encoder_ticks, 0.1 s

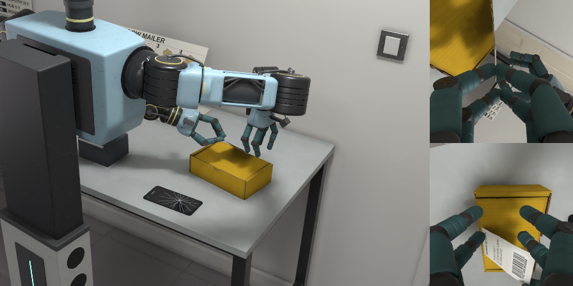R joints 82 53 -101 96 -97 73 49, 485 -253 138, 0 0 -100, -100 8 0, 42, tips 19 -29 131, 19 29 131, -19 29 131, -19 -30 131. L joints 14 14 -55 103 -161 32 28, 440 -142 156, 51 -77 -39, 57 -4 82, 0, tips 19 -2 129, 19 -12 129, -19 -6 130, -19 4 131. Torso joints 791. Base. Camera -812 -961 986, 72 48 -50, 58 -82 5
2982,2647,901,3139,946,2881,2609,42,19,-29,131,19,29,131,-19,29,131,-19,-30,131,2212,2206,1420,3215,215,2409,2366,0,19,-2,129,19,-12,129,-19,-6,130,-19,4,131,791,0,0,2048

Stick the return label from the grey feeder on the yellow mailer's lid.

2977,2630,900,3129,943,2877,2616,30,19,-21,130,19,19,129,-19,19,130,-19,-19,130,2192,2203,1420,3199,201,2385,2360,0,18,-13,122,19,7,120,-19,17,117,-19,-20,116,791,0,0,2048
